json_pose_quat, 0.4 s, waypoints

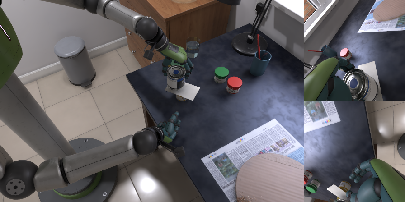R 657 -18 88, 35 93 -10, 0 -10 -99, 26, tips 15 27 124, 24 67 125, 7 67 125, -10 41 66, -22 39 59. L 646 164 132, -1 -1 -100, -100 2 1, 67, tips 15 -5 124, 23 -87 126, 6 -86 125, -10 -42 56, -22 -42 51. Camera 681 -485 823, -13 59 -80, 99 12 -7
{"right": {"position": [0.657, -0.018, 0.088], "rotation": [0.659, -0.731, 0.118, -0.130], "gripper": 0.026, "thumb": [0.015, 0.027, 0.124], "index": [0.024, 0.067, 0.125], "middle": [0.007, 0.067, 0.125], "ring": [-0.010, 0.041, 0.066], "little": [-0.022, 0.039, 0.059]}, "left": {"position": [0.646, 0.164, 0.132], "rotation": [0.006, 0.699, -0.715, -0.002], "gripper": 0.067, "thumb": [0.015, -0.005, 0.124], "index": [0.023, -0.087, 0.126], "middle": [0.006, -0.086, 0.125], "ring": [-0.010, -0.042, 0.056], "little": [-0.022, -0.042, 0.051]}}

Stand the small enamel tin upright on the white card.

{"right": {"position": [0.656, -0.017, 0.088], "rotation": [0.660, -0.731, 0.115, -0.126], "thumb": [0.015, 0.026, 0.124], "index": [0.024, 0.068, 0.125], "middle": [0.006, 0.067, 0.125], "little": [-0.021, 0.039, 0.059]}, "left": {"position": [0.675, 0.156, 0.126], "rotation": [0.007, 0.701, -0.713, 0.005], "gripper": 0.052, "thumb": [0.016, -0.031, 0.122], "index": [0.022, -0.075, 0.126], "middle": [0.006, -0.070, 0.122], "ring": [-0.010, -0.041, 0.057]}}
